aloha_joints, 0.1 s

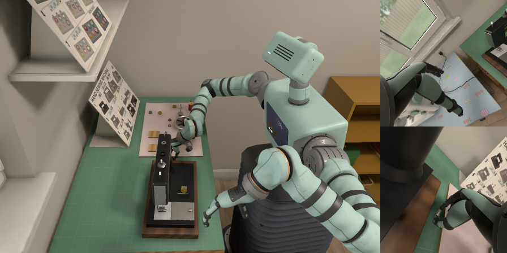R joints 48 59 -59 121 56 -105 127, 475 -231 20, 0 -1 -100, 92 -39 0, 13, tips 13 21 104, 13 56 104, 5 36 62. L joints 14 93 31 125 122 -106 74, 413 363 343, 0 0 -100, -100 0 0, 81, tips 13 10 103, 18 -89 104, 3 -90 105. Torso joints 190. Base. Camera 604 809 966, -16 -79 -59, -98 18 3
[0.250, 1.626, 0.543, 2.188, 2.125, -1.853, 1.294, 1.00, 0.013, 0.010, 0.103, 0.018, -0.089, 0.104, 0.003, -0.090, 0.105, 0.833, 1.036, -1.026, 2.111, 0.971, -1.825, 2.213, 0.16, 0.013, 0.021, 0.104, 0.013, 0.056, 0.104, 0.005, 0.036, 0.062, 0.190, 0.000, 0.000, 0.000]

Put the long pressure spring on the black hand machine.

[0.250, 1.626, 0.543, 2.188, 2.125, -1.853, 1.293, 1.00, 0.013, 0.010, 0.103, 0.018, -0.089, 0.104, 0.003, -0.090, 0.105, 0.828, 1.031, -1.030, 2.106, 0.959, -1.819, 2.211, 0.19, 0.012, 0.018, 0.105, 0.012, 0.061, 0.105, 0.005, 0.036, 0.062, 0.190, 0.000, 0.000, 0.000]
